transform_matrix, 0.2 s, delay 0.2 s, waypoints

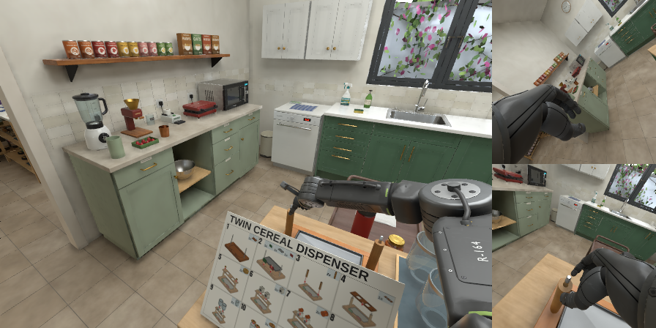R 615 -485 166, 34 19 -92, 51 -86 1, 21, tips 13 16 104, 13 63 106, 5 37 62, -8 34 56, -18 33 50. L 573 330 455, 36 -11 -93, -79 50 -36, 16, tips 13 -25 105, 20 -53 105, 5 -54 106, -8 -34 55, -18 -33 50. Base. Head -28 27. Camera 136 -43 671, 78 -41 -46, -47 -88 0
right matrix: 0.795 0.506 0.336 0.615 0.469 -0.863 0.190 -0.485 0.386 0.006 -0.923 0.166; gripper: 0.021; thumb: 0.013 0.016 0.104; index: 0.013 0.063 0.106; middle: 0.005 0.037 0.062; ring: -0.008 0.034 0.056; little: -0.018 0.033 0.050
left matrix: -0.500 -0.789 0.357 0.573 -0.861 0.496 -0.110 0.330 -0.090 -0.362 -0.928 0.455; gripper: 0.016; thumb: 0.013 -0.025 0.105; index: 0.020 -0.053 0.105; middle: 0.005 -0.054 0.106; ring: -0.008 -0.034 0.055; little: -0.018 -0.033 0.050
base: 0.000 0.000 0.000
head: -0.485 0.476

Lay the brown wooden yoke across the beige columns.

right matrix: 0.725 0.607 0.326 0.593 0.587 -0.792 0.167 -0.460 0.360 0.070 -0.931 0.232; thumb: 0.013 0.015 0.104; index: 0.014 0.062 0.106; ring: -0.008 0.034 0.055; little: -0.017 0.033 0.050
left matrix: -0.500 -0.789 0.357 0.572 -0.862 0.496 -0.110 0.330 -0.090 -0.363 -0.928 0.455; gripper: 0.017; thumb: 0.013 -0.024 0.105; middle: 0.005 -0.053 0.106; little: -0.017 -0.032 0.049
head: -0.482 0.479
